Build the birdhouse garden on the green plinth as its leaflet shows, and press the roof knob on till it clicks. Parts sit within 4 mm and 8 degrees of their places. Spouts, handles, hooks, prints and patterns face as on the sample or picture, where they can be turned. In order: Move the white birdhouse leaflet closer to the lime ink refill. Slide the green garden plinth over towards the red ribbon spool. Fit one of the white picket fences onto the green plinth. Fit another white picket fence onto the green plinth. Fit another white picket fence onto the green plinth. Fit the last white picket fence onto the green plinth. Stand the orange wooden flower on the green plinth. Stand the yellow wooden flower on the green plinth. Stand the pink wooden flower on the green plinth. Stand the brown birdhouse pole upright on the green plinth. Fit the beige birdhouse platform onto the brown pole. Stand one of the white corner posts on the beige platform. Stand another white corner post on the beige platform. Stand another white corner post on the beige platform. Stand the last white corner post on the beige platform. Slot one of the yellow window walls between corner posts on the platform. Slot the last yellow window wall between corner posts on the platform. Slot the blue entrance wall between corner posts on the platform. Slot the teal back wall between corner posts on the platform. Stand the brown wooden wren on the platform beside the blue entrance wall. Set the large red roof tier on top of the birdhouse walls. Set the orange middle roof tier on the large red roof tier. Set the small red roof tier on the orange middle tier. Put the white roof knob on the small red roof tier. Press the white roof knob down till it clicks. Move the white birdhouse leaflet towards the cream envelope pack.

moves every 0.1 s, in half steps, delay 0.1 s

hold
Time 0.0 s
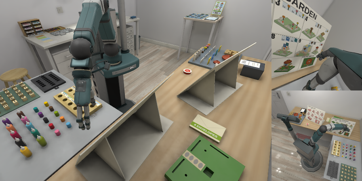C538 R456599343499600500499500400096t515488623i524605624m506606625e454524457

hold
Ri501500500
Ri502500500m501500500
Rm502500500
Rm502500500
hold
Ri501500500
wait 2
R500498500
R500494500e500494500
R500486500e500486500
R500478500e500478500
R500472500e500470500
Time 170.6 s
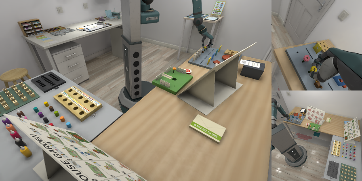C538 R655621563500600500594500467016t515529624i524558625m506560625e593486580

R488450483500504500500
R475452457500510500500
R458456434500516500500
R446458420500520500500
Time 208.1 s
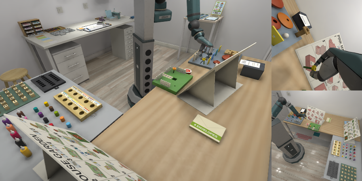C538 R615609475482588456578485439009t515531624i516563625m506545563e583486549

R503502500489476524500
R501502498490480523500
R501504498491482518500
R501504498494486513500
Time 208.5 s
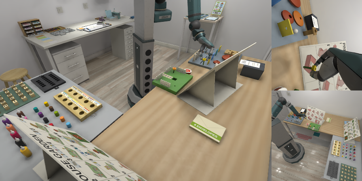C538 R615609474476581446588495453009t515531624i516563625m506545563e584487549

R501502498495492509500
R500500500498496506500
hold
hold
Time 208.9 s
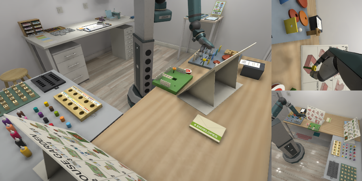C538 R615609474474579444590499457009t515531624i516563625m506545563e584487549

R500500500500500500500
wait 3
B497500503
B490500513
B478499526
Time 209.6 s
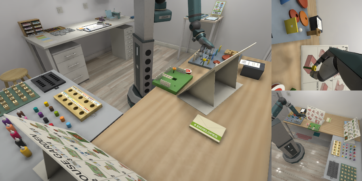C538 R616610475475578443591499458009t515531624i516563625m506545563e584487549

R500500500 B467499540
B457498551
R500500500 B448497561
B442496569
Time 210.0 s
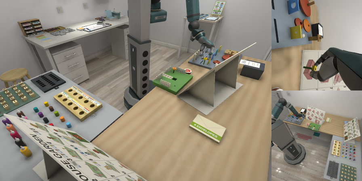C538 R620610480484578440596499472009t516531624i516563625m506545563e577487549

B438496573
R501500502 B436496575
B436496575
B439496573
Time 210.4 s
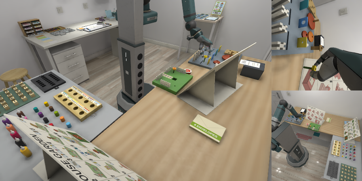C538 R622609489497579438600498494009t516531624i516563625m506545563e565487546

B444496568
B451497559
R502500499 B459498548
B469498536
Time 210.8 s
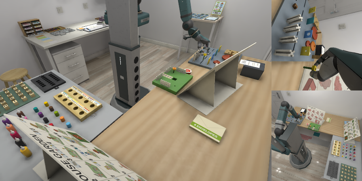C538 R623609496508579439599498512009t516531624i516563625m506545563e557487543

R500500500 B481499523
B492499508
R500500500 B499499494
R500500500 B501499482
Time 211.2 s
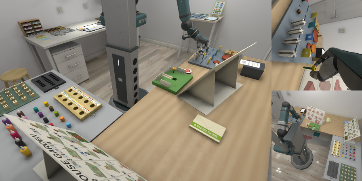C538 R622609496510578439599499515009t516531624i516563625m506545563e555487541

B500499468
R499500498 B500499455
B500499443
R499500498 B500499434
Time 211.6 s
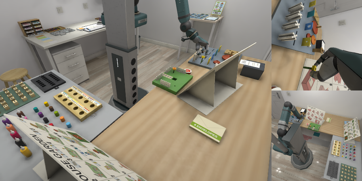C538 R613609479503578438600499502009t516531624i516563625m506545563e551487532

B500499428
B500499425
B500499423
B499499425
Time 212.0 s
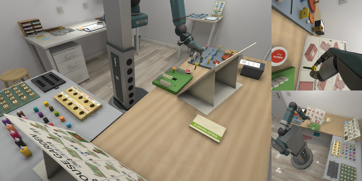C538 R591609453489578439598499481009t516531624i516563625m506545563e542487518

B499499429
B499499437
B500499446
B500499457
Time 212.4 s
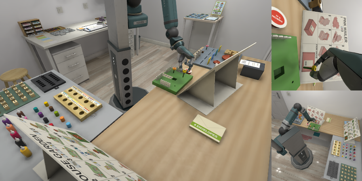C538 R567609435478578442593499462009t516531624i516563625m506545563e532487508

B500499470
R502500501 B499499484
hold
Rt500507498
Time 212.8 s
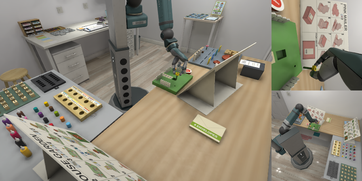C538 R560609430474579444590499457009t516531624i516563625m506545563e529487505

hold
hold
R503516500 B500500500
R504532498
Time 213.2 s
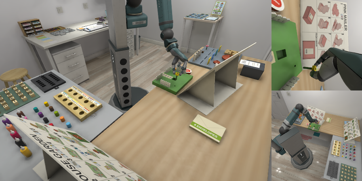C538 R560611430474579444590499457009t515531624i516564625m506545563e529488505

R504534498
R502526501
R502516501
R502510501
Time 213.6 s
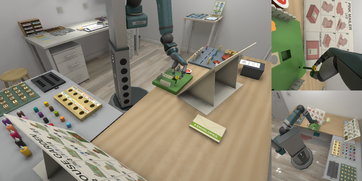C538 R560617430474579444590499457009t515531624i516564625m506545563e530493502

hold
R500500500
hold
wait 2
R496508502495504493500
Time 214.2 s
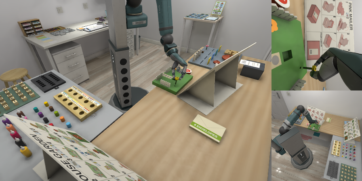C538 R560617430475579444590499457009t515531624i516564625m506545563e530493502

R492516501493506489500
R492516501493504492500
R497510500497502498500
R499508502
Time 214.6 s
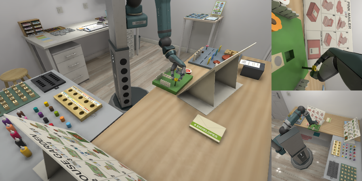C538 R559620430477578441589492455009t515531624i516564625m506545563e530497501

R500508500
R500508500
R500506500
hold
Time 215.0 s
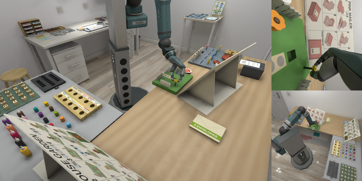C538 R559621430477578441589492455009t515531624i516564625m506545563e531498500

hold
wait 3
Rt500504499i501497499
Rt500501500i500499500
Rt500498500i500502500
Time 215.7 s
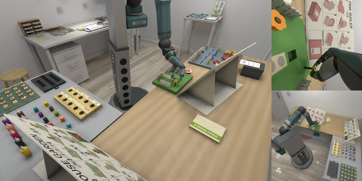C538 R559621430477578441589492455009t515531624i516564625m506545563e531498500

Rt500495500i500504500
Rt500492500i500507500m500499503
Rm500499507
Rm500498507
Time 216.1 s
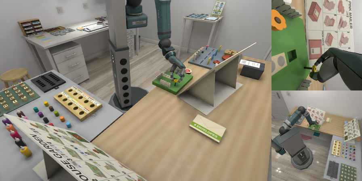C538 R559621430477578441589492455017t515525624i516570625m506544564e531498500

Rm500499507
Rm500500505
hold
Rm500501502
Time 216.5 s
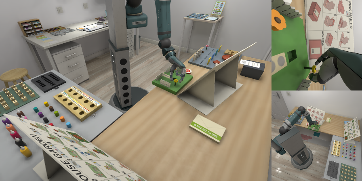C538 R559621430477578441589492455021t515522624i516572625m506543573e531498500

hold
hold
R500486500
R500472500501502498500
R500472500508508493500
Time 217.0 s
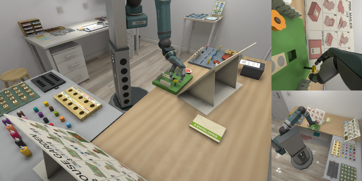C538 R559619430477578441589492455021t515522624i516572625m506544574e530496501

R498482499514514488500
R498492496518518484500
R499496494521522483500
R501496496522522482500
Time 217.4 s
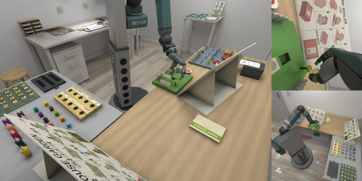C538 R559617430479585452583490444021t515522624i516572625m506544574e529492502

R500496497522524482500
R500498497521524483500
R498500496519524482500
R498500496519524482500
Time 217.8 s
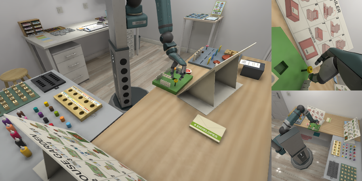C538 R559616430484594470570490430021t515522624i516572625m506544574e527491502

R498498496521526483500
R498498496520526485500
R498500496520526485500
R498500496518526486500
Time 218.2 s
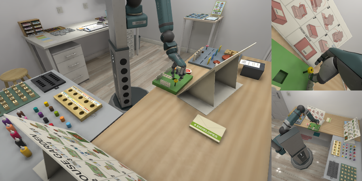C538 R559617430491599487554493416021t515522624i516572625m506544574e526491502

R498500496518524486500
R500502497513520490500
R498506499509514492500
R498506499505508497500
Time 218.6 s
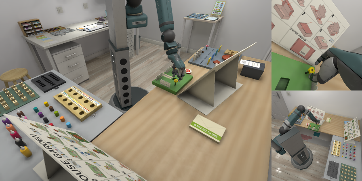C538 R559617429499600499540499408021t515522624i516572625m506544574e526492501

hold
R500500500
hold
Rt500504500i500496500
hold
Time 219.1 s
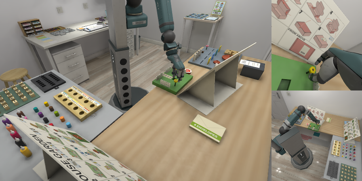C538 R559618429500600500538500407020t515522624i516571625m506544574e526492501

Rt500504500i500496500
Rt500504500i500496500
Ri500496500
Rt500503500i500496500
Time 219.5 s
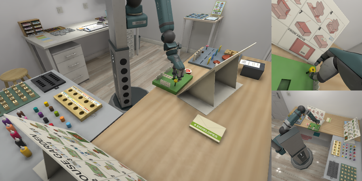C538 R559617429500600500538500407013t515528624i516566625m506544574e526492501

Rt500504500i500496500
Ri500496500
Rt500504500i500495500
Rt500503500i500495500
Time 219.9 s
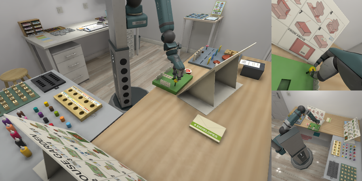C538 R559617429500600500538500407006t516531624i516562625m506544574e526492501

Rt499504500i500495500
Rt499504500i500495500
Rt500504500i501495500
Rt500504500i501495500
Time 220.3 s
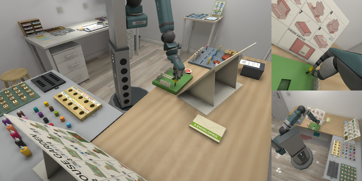C538 R559617429500600500538500407000t515536624i516556626m506544574e526492501

Rt500504500i501495500
Rt500504500
Rt500504500
Rt500502500
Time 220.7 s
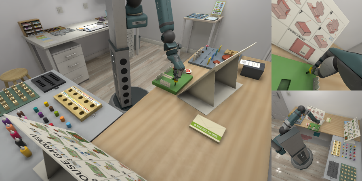C538 R559617429500600500538500407000t515540625i517552626m506544574e526492501

Rt501510497i502488496m500500499
Rt501514495i502484494m500500497
Rt501506498i501493498
Rt500503499i500499500m500500497
Rt500502499i501500500m500500497
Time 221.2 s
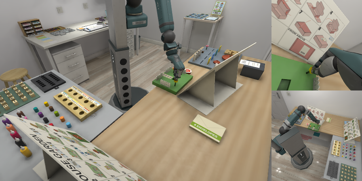C538 R559617429500600500538500407000t514539625i517550625m506544570e526492501

Rt501503499m500500499
Rt501505498i501498499m500500501
Rt501504499
R500506497i499500500
R501512496t500503499m500500501
R501518496i500501500m500500501
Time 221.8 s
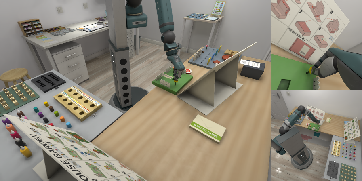C538 R559618429500600500538500407000t515539625i517551625m506544571e526493500

R498522499t502515494i503487494
R499526502t504528487i506473486m500500498
R499528502t506538479i507464476m500500497
R500530500m500500497
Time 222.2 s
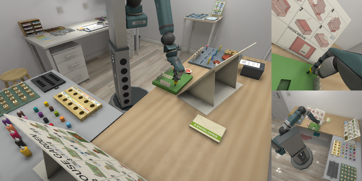C538 R559620429500600499538499407000t512540624i518546624m506544570e526495500

Rm500500497
R496522502t510538480i507469479m500500497
R496512502t510538480m500500497
R500500497t511534482i505479484m500500497
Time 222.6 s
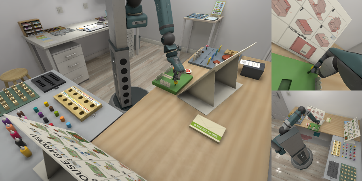C538 R559621430500600501538501407000t509549620i520531617m506544566e526495500

R503492492t510528484i503485488m500500497
R502486497t511523487i503489491m500500497
Rt508500501i498511507m500500498
Rt508503500i499507505m500499500
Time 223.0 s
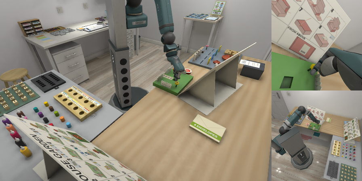C538 R559619429500600500538500407000t509556617i521529615m506546565e526494500

Rt508508497i500501500m500498501
Ri501496497m500499498
Rt506503498i500503501m500500497
Rt506490504i498517509
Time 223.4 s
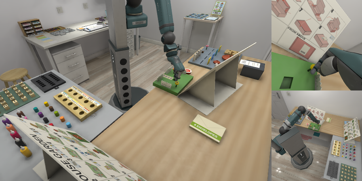C538 R559619429500600500538500407000t508555618i521530616m506546564e526494500

Rt506488504i498519509m500499499
R500502500t506488504i499518508m500499500
R503502500t505492503m500499504
Rt505494503i501509504m500499504
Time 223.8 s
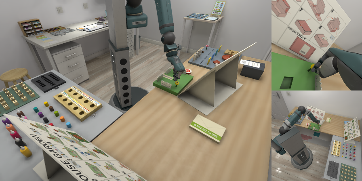C538 R559619429500600500538500407000t509548620i519541622m506545564e526494500

Rt504495502m500499504
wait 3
Ri501507503
Rt503495502
hold
